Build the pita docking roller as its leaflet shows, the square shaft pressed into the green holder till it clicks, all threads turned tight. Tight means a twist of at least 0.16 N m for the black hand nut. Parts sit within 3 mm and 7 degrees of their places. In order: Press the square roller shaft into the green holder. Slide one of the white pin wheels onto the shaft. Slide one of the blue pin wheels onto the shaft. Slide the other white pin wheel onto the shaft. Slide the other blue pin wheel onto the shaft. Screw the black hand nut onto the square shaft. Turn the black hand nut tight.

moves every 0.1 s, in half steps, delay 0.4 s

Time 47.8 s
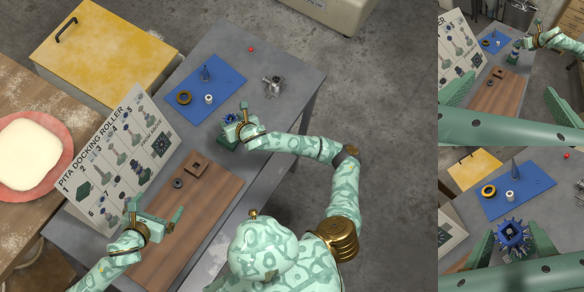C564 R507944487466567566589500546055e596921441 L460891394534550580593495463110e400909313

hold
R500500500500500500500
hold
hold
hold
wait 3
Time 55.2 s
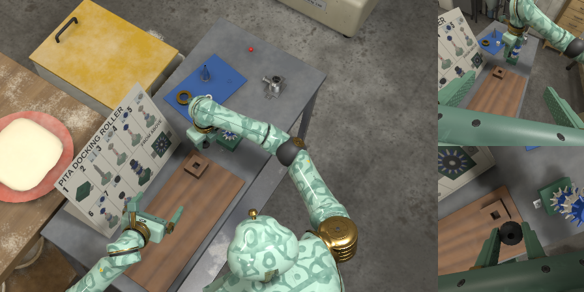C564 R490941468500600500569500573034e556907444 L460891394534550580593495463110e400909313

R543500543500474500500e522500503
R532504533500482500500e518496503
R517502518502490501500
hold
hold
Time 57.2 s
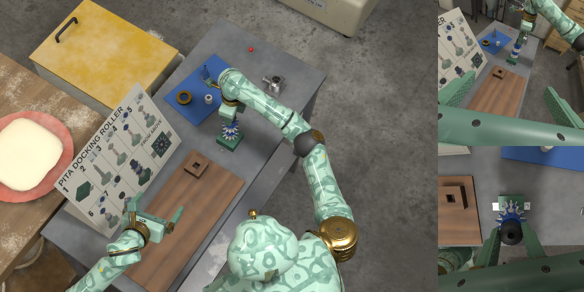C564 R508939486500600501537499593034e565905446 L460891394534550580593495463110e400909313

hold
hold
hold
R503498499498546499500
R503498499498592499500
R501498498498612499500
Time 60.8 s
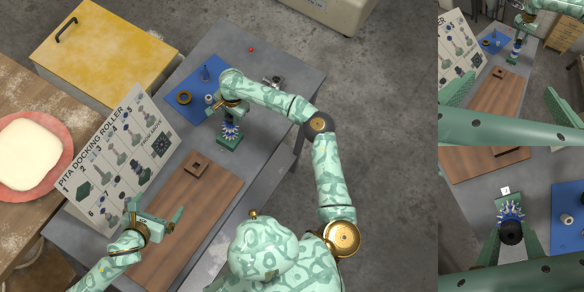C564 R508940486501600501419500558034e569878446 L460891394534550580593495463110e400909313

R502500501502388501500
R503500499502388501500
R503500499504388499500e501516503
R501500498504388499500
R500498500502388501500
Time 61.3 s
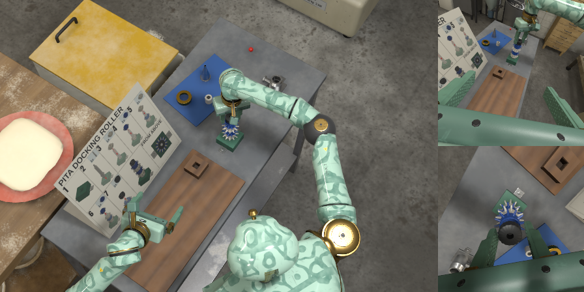C564 R508940486499600500413499452043e570886447 L460891394534550580593495463110e400909313

R500500500500388500500
R500500500503388499500
R501500498504388499500
R501498498502388501500
R503500499502388501500
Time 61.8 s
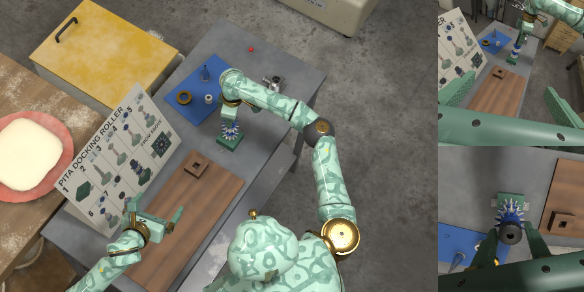C564 R508940486499600500498500400043e570891448 L460891394534550580593495463110e400909313

R501500498502390501500
R500500500502388501500
R500500500502388501500
R503500499502388501500
R503498499504388501500
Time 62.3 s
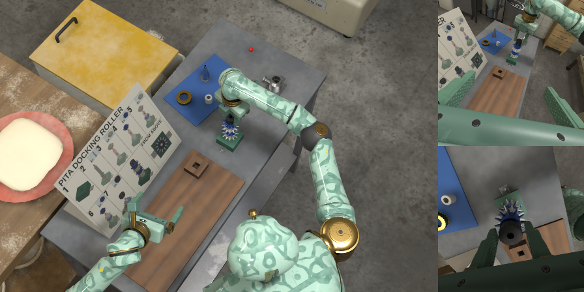C564 R508940485499600500585500447043e569897448 L460891394534550580593495463110e400909313

R500500500504388499500
R500500500503388499500
R500500500502388501500
R503500499502396501500
R501498498502436501500
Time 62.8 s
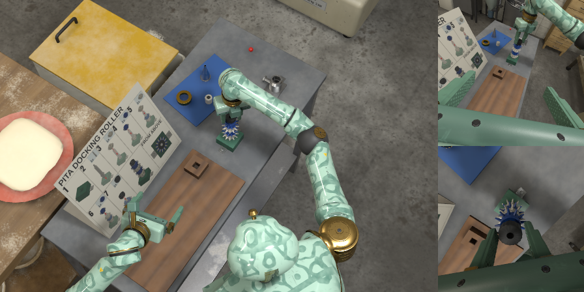C564 R508940486500600500593500537043e568901447 L460891394534550580593495463110e400909313

R501498498500476500500
hold
hold
R500500500500546500485
R500500500498592499500
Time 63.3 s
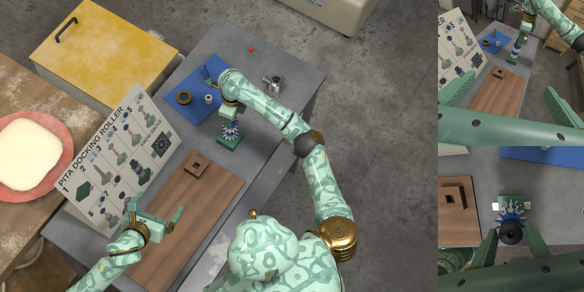C564 R508940485500600500536500593043e565906446 L460891394534550580593495463110e400909313

R501498498498612499500
R501498498498614499500
R500498500497612501500
R500498500497612501490
R501498498497612501500
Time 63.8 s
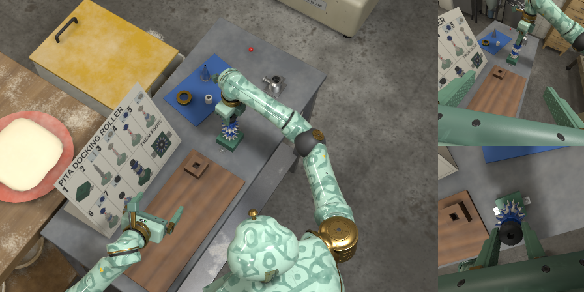C564 R508940486500600500572500569034e566904447 L460891394534550580593495463110e400909313

R501498498497612501500
R500498500497614501500
R501498498497612501500
R501498498497612501500
R501498498497612501500
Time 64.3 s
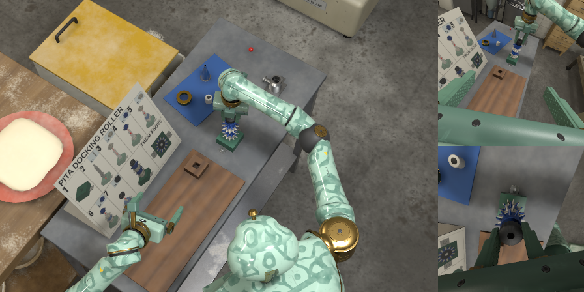C564 R508940486500600501593500463034e569897448 L460891394534550580593495463110e400909313

R501498498497612501500
R501498498497612501500
R501498498495612503500
R501498498495612503500e503474499
R501498498496614501500
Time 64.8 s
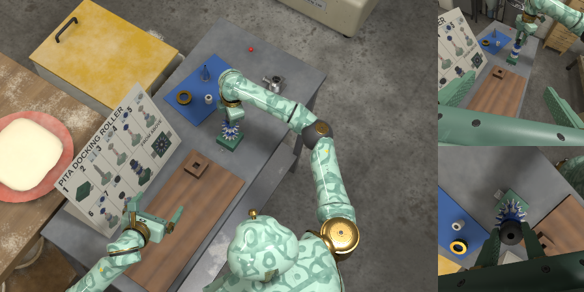C564 R508940486500600501515501401034e570892448 L460891394534550580593495463110e400909313

R501498498496612501500
R501498498497612503500
R499498497497612503500
R499498497497612503500
R499498497497612503500
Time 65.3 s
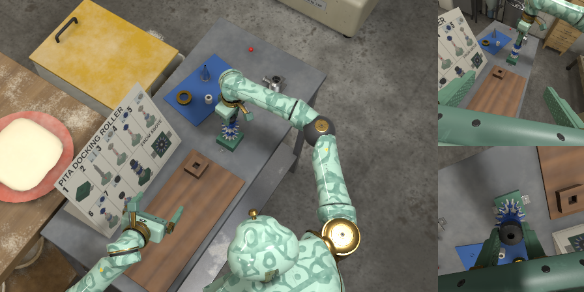C564 R508940486500600502429501429034e570887447 L460891394534550580593495463110e400909313

R499498497497612503500
R499498497497612503500
R499498497497612503500e497476495
R499498497499606504500
R499498497499566502500
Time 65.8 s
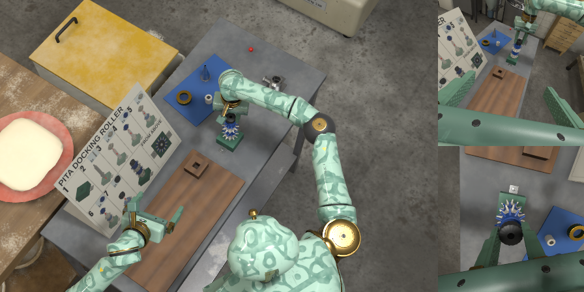C564 R508940486501600502407501536034e569881447 L460891394534550580593495463110e400909313

R499498497499524502500
hold
hold
R499498497501452503510
R499498497502406501500
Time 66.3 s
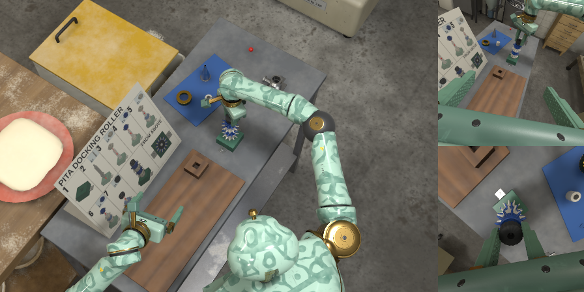C564 R508940486501600501453500588034e568877446 L460891394534550580593495463110e400909313

R500498500502388501500
R502500501502388501500
R502500501502388501500e505518504
R500498500502388501500
R500498500503388499500
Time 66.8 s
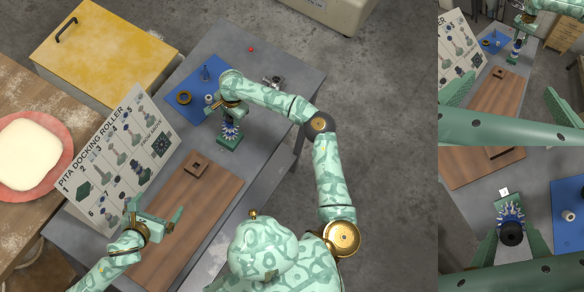C564 R508940485500600501414499551044e569880446 L460891394534550580593495463110e400909313

R502500501503388499500
R503500499502388501500
R501500498502388501500
R501500498503388499500
R500500500503388499500
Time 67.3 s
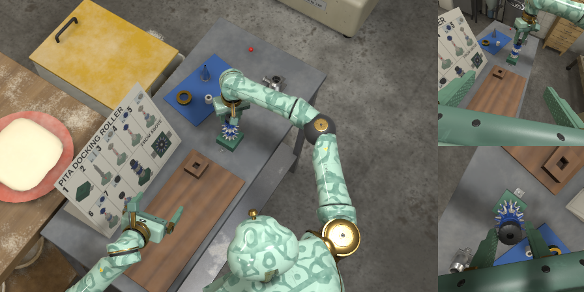C564 R508940486499600501408500461044e570884447 L460891394534550580593495463110e400909313

R500500500502388501500
R503498499502388501500e500514500
R503498499502390501500
R501500498502388501500
R501500498503388499500
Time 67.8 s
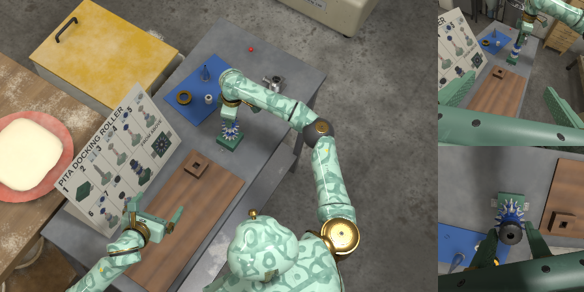C564 R508940486499600500498500400044e570892448 L460891394534550580593495463110e400909313

R500500500504388499500
R500498500504388501500
R501500498502388501500
R501500498502388501500
R500500500502388501500
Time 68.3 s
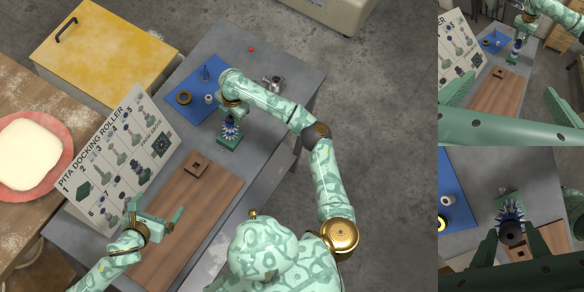C564 R508940486500600500579500439044e569895448 L460891394534550580593495463110e400909313

R500500500502388501500
R501498498503388499500
R503500499503388499500
R502500501502396501500
R500500500502434501500
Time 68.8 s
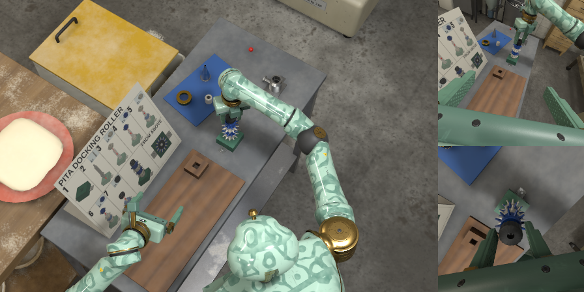C564 R508940486500600500588500547044e567902447 L460891394534550580593495463110e400909313

hold
R501498498500496500500
hold
hold
R500500500500548500484
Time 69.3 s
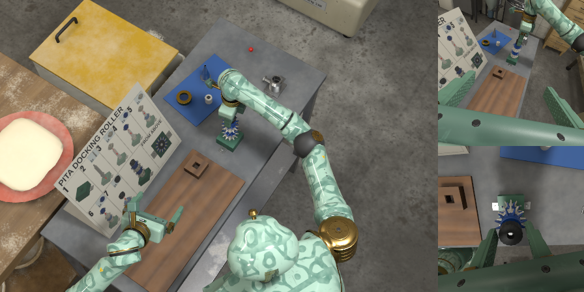C564 R508940486500600501537499593044e565905446 L460891394534550580593495463110e400909313

R500500500498594499500
R501498498498612499500
R501498498497612501500
R501498498497612501500
R501498498497612501500
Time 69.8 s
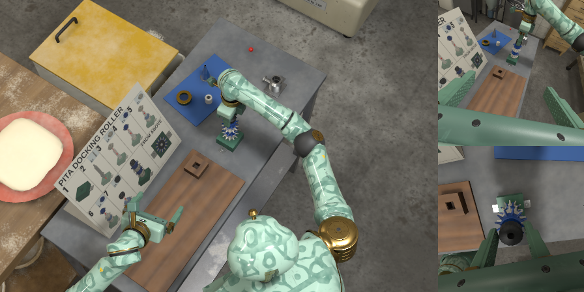C564 R508940486500600500565499576034e566904447 L460891394534550580593495463110e400909313

R501498498497612501490
R501498498497612501500
R501498498497612501500
R501498498497612501500
R501498498497612501500
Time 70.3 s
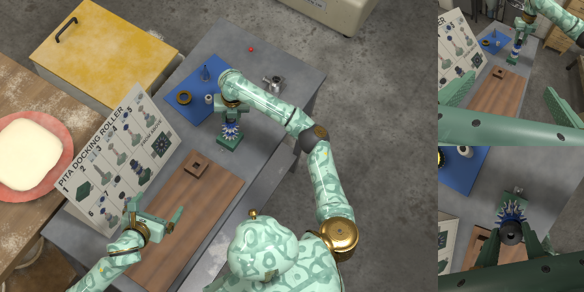C564 R508940486500600501598500483034e569898447 L460891394534550580593495463110e400909313

R501498498497612501500
R501498498497612501500
R501498498497612503500
R501498498497612503500
R501498498496612501500
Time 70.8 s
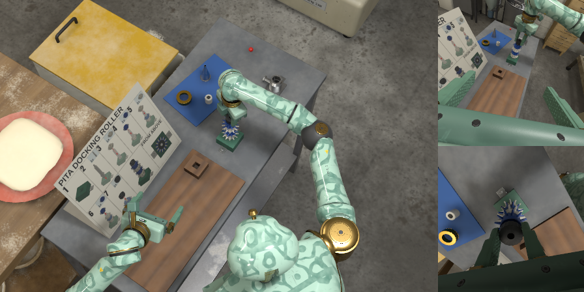C564 R508941486500600501535501406034e570893448 L460891394534550580593495463110e400909313

R501498498496612501500
R501498498495612503500e501474498
R499498497495612503500
R499498497497612503500
R499498497497614503500
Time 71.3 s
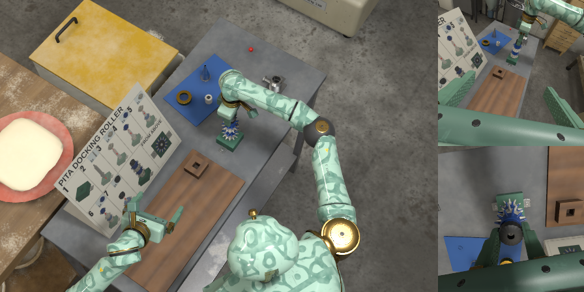C564 R508941486500600502445501416034e571889448 L460891394534550580593495463110e400909313

R499498497497612503500
R499498497497612503500
R499498497497612503500
R499498497497612503500
R499498497499604504500e497472495
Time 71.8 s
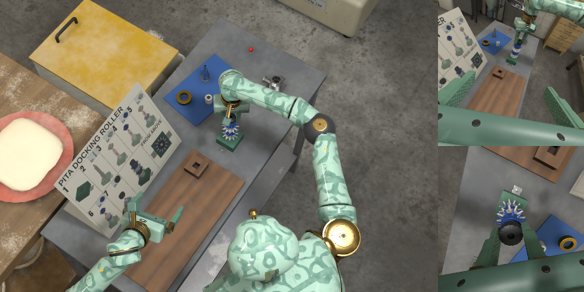C564 R508941486501600502400501505034e570883447 L460891394534550580593495463110e400909313

R499498497499566502500
R499498497499524502500
hold
hold
R499498497502454501510
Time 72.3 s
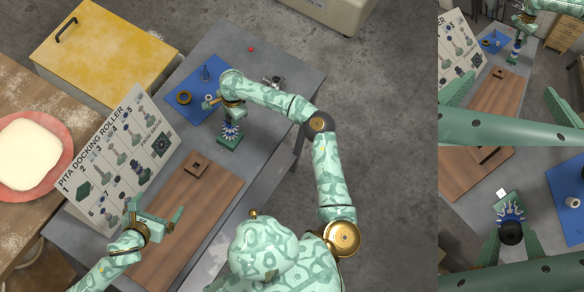C564 R508941486501600501448500586034e569877446 L460891394534550580593495463110e400909313

R499498497502406501500
R500498500502386501500
R502500501502386501500
R502500501502388501500
R502498501502388501500
